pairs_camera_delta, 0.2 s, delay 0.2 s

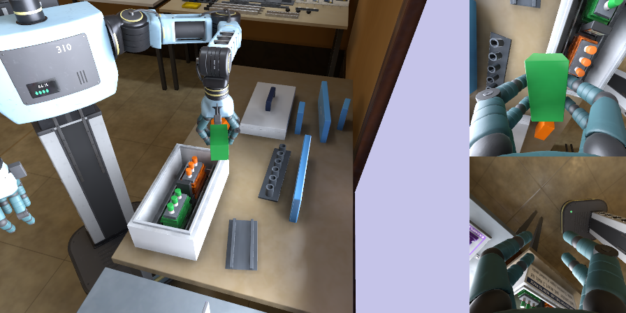R -466 123 681, 0 75 66, -56 -55 62, 41, tips 19 -29 131, 19 29 131, -19 29 131, -19 -29 131. L -44 -56 883, 0 74 67, -100 3 -3, 42, tips 19 28 130, 19 -30 131, -19 -30 131, -19 29 131. Base. Camera 735, 0 -75 -66

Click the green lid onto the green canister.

R: position x=+0 y=+0 z=+0 rotation rx=+0.0 ry=+0.0 rz=-0.1 index index_x=+0 index_y=+0 index_z=+0 middle middle_x=+0 middle_y=+0 middle_z=+0 ring ring_x=+0 ring_y=+0 ring_z=+0 | L: position x=-69 y=+62 z=-68 rotation rx=-0.1 ry=+8.7 rz=+7.7 grip=-15 thumb thumb_x=+0 thumb_y=-33 thumb_z=-14 index index_x=+0 index_y=+50 index_z=-29 middle middle_x=+0 middle_y=+50 middle_z=-30 ring ring_x=+0 ring_y=-48 ring_z=-28 | base forward=+0 left=+0 turn_left=+0.0
